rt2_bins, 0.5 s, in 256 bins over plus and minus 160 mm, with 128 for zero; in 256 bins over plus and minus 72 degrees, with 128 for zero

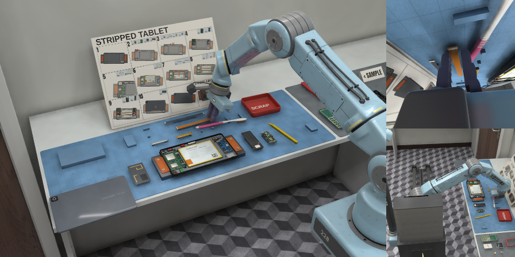R 227 -619 20, 31 1 -95, -3 100 0, 16. Base. Camera 740 480 877, -30 -74 -60, -92 39 -2

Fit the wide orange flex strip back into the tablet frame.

0 128 128 128 128 128 128 228 128 128 128
